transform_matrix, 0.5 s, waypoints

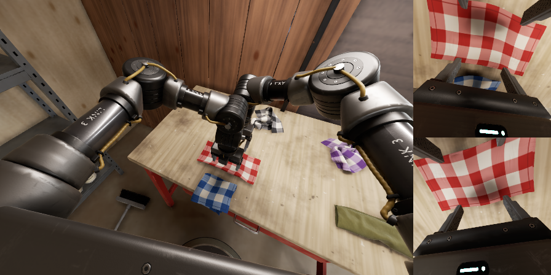R 567 -31 880, -12 3 -99, 27 96 0, 90. L 466 -3 880, 11 -3 -99, -27 -96 0, 90. Base. Camera 125 14 1446, 63 12 -77, 18 -98 0
right matrix: -0.957 0.266 -0.116 0.567 0.264 0.964 0.030 -0.031 0.120 -0.002 -0.993 0.880; gripper: 0.090
left matrix: 0.957 -0.268 0.115 0.466 -0.266 -0.963 -0.034 -0.003 0.120 0.002 -0.993 0.880; gripper: 0.090
base: 0.000 0.000 0.000

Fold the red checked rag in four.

right matrix: -0.956 0.268 -0.116 0.564 0.266 0.963 0.030 -0.030 0.120 -0.002 -0.993 0.847
left matrix: 0.947 -0.299 0.119 0.461 -0.298 -0.954 -0.028 -0.002 0.122 -0.009 -0.992 0.847
